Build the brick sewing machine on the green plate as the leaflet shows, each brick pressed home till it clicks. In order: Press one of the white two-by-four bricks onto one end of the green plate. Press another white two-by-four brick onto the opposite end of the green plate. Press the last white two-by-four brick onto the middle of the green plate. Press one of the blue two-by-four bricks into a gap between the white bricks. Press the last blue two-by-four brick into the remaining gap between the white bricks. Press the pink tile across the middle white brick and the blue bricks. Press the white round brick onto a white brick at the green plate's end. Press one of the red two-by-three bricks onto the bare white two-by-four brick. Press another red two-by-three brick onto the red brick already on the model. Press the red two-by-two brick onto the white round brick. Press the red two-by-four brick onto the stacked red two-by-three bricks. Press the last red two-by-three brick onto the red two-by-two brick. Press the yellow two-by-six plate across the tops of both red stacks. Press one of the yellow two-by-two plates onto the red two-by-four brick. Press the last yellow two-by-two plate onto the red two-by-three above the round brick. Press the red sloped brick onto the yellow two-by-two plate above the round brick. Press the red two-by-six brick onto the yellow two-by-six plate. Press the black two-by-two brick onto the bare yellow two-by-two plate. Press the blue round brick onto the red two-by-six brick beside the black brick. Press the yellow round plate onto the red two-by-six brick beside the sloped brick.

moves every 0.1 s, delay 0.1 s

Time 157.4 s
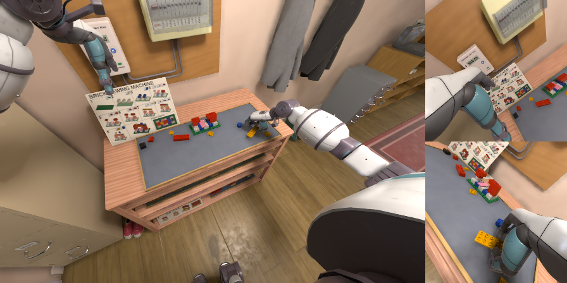C551 R559673410499600500428500570013t524534633i526580635m509555583e632613296 L418567364500600499532499405119t522514652i530370654m506370654e355570270

R451482512500507500500
R451484512500507500500
R452485512500508499500m500500498
R452485512500508499500
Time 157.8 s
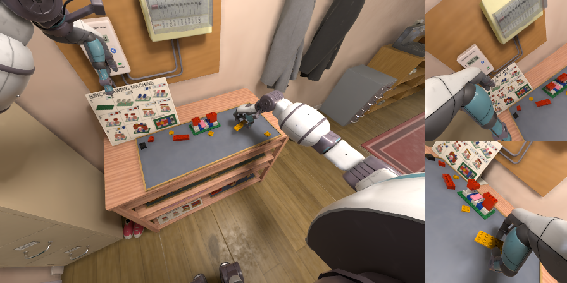C552 R537665416500600499438501578013t524534633i526580635m509556580e620618304 L418567364500600499532499405119t522514652i530370654m506370654e355570270

R451485512500507500500
R451485512501507500500
R451485512501507500500
R451485512501507500500
